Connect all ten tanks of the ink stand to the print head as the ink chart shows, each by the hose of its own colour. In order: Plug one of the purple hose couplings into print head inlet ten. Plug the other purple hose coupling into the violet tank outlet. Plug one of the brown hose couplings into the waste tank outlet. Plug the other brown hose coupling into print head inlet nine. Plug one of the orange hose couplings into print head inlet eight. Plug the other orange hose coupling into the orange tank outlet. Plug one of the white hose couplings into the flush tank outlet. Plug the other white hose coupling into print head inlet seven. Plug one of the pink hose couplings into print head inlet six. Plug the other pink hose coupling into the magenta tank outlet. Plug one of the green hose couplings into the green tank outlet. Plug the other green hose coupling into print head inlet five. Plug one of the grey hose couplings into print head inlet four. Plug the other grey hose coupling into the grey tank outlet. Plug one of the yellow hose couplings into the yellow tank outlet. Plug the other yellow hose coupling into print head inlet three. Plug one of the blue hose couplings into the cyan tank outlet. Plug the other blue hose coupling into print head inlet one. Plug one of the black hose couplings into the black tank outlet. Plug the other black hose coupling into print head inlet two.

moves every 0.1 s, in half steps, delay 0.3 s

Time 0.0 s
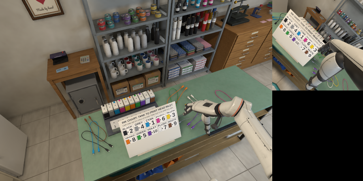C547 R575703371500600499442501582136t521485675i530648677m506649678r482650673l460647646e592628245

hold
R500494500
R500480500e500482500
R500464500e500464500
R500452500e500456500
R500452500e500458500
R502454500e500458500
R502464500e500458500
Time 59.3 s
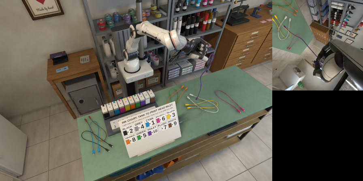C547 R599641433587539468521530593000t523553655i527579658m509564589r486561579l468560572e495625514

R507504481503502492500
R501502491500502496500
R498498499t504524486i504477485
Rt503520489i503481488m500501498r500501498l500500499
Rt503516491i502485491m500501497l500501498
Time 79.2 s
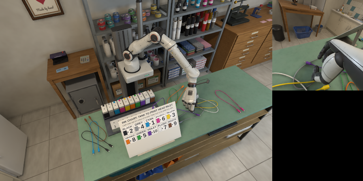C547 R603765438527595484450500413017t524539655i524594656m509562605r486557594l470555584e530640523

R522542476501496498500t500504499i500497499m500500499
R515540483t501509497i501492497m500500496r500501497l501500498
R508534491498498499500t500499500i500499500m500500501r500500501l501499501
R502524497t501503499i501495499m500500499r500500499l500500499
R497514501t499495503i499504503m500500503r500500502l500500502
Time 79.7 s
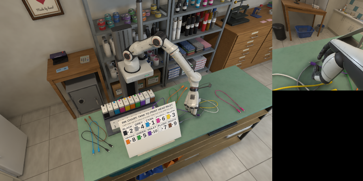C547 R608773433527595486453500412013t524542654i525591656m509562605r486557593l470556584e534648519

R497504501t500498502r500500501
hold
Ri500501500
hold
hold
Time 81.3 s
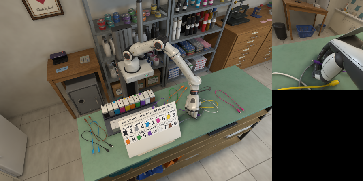C547 R609780432527595486453500412005t525548655i525587657m509562605r486557594l470556585e537653517

R499500502t500503500i500495500
Rt500499500i500499500
Rt501509496i501491496m500500498r500500498l500500498
Rt502518490i503483490m500500495r500500496l501500496
Rt503525486i505477486r500500496
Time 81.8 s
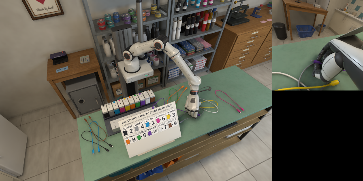C547 R609780432527595486453500412000t524550655i526582657m509562605r486557594l470556585e537653517

Rt503523487m500500495r500500496l501501496
Rm500500496r500500496l501501496
Rm500500496r500500496
R497494501m500500496r500501496l500501497
R497480501m500500496r500501496l500501497
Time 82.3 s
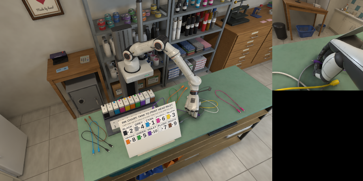C547 R610780432527595486453500411000t524552654i526580656m509562599r486557589l470556580e537653517

R497460501m500500496r500501496l500501497
R497438501m500500496r499501496l500501497
R496420502
R497414501m500501497r499502498l500501498
R499422502
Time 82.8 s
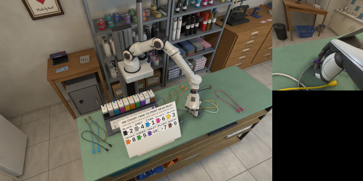C547 R610775432527595486453500412000t524552654i526580656m509562593r486558583l470558575e536651518

R497452501
Rm500501499r500502499
hold
hold
hold
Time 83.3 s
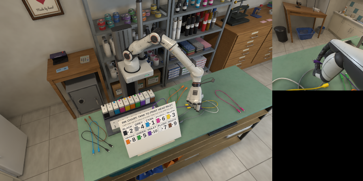C547 R609757432527595486453500411000t524552654i526580656m509563589r486560580l469559573e530642521

R488484504
R477470507501502498500
R465454511507508497500
R454444514512516496500
R444432514518528494500
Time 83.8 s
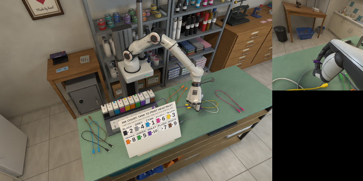C547 R608756432527595486453500412000t524552654i526580656m509564589r486561580l469559572e530641522

R436422516526536493500
R437424517531540491500
R441428515531542491500
R444432514531542491500
R446436516531542491500
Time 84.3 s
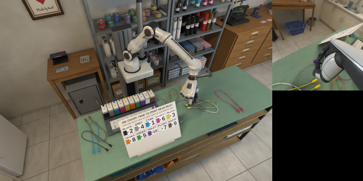C547 R595739436531595493434516426000t524552654i526580656m509564589r486561580l469559572e519630525

R446444516531542491500
R444448514531542491500
R441454515532542490500
R440460517532542490500
R436464519532544490500
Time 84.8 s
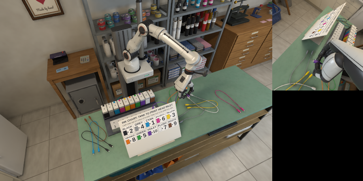C547 R581722441539592504414538465000t524552654i526580656m509564589r486561580l469559572e510625525

R435470521531542491500
R433478520533542492500
R433482520532542490500
R429488519532542490500
R427490523531542491500
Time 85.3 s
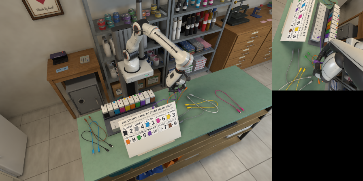C547 R565712446551585510414550513000t524552654i526580656m509564589r486561580l469559572e501623523

R430494522531542491500
R430498525532542490500
R428500525532542490500
R426498524530542490500
R426498524530542490500
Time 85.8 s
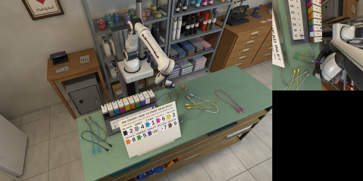C547 R548709451563577510434547558000t524552654i526580656m509564589r486561580l469559572e491620522

R422498527532542490500
R420498530532542490500
R417500531530542490500
R412502532530542490500
R409506533530540490500
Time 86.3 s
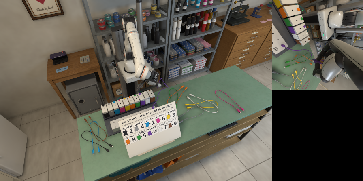C547 R529708457573568502469531590000t524552654i526580656m509564589r486561580l469559572e480617525

R406522533529540492500
R409542533528536494500
R435562525519522496500
R465572514508508498500
R487568506
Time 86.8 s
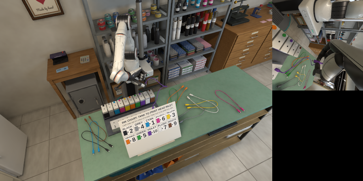C547 R505711464577562488510507599000t524552654i526580656m509564589r486561580l469559572e470615529

R496550502501500503500
R499524502
hold
R499500502
hold
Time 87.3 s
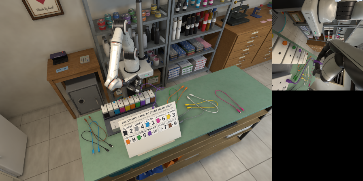C547 R498727467578561487517500599000t524552654i526580656m509564589r486561580l469559572e464619521

hold
hold
R501498503
hold
R502500501
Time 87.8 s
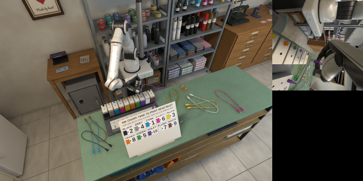C547 R498727467577562487517500599000t524552654i526580656m509564589r486561580l469559572e464619521

hold
hold
hold
hold
hold
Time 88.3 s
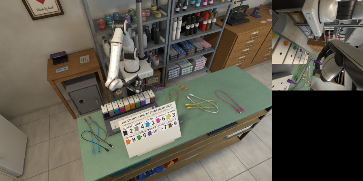C547 R498728467577562487517500599000t524552654i526580656m509564589r486561580l469559572e464619521

hold
R501512503500500496500
R502528501503502492500
R502542501505502489500
R502546501504502486500
R502548501504502486500
R502544501502502489500
R502534501501502494500
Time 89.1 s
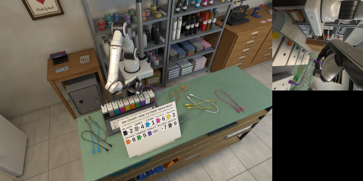C547 R499733467580558488517497598000t524552654i526580656m509564589r486561580l469559572e463622516

R501524503
R499516502
R499512502
R499508502
R499506502
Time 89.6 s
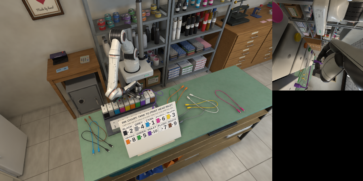C547 R499743467585551488518493598000t524552654i526580656m509564589r486561580l469559572e459629506

R499504502
R494502501
R492502502
R487500501
R485500502
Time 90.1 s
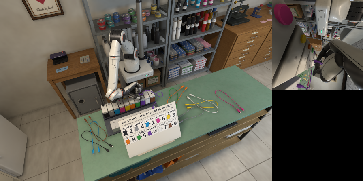C547 R499746467585551488518493598000t524553653i526580656m509564589r486561580l469559572e458630505

R483502501
R487504501
R494504501
hold
hold
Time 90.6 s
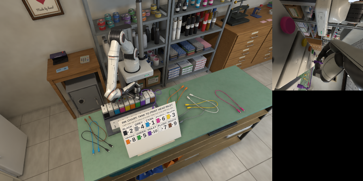C547 R497746467585551488519493598000t524553654i526580656m509564589r486561580l469559572e457630505

hold
hold
R500506500
R500508500
R498510499
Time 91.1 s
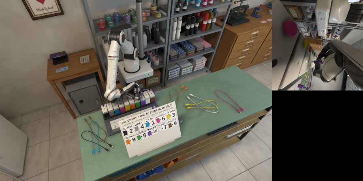C547 R496746467585551488519493598000t523553654i526580656m509564589r486561580l469559572e457631504

R497510501
R500512500
R500514500
R500514500
R501512498
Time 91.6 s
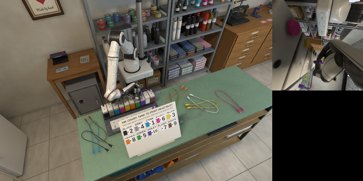C547 R496747467585551488519493598000t523553653i526580656m509564589r486561580l469559572e457631504

hold
hold
R498508499
hold
Rt504517492i503483491
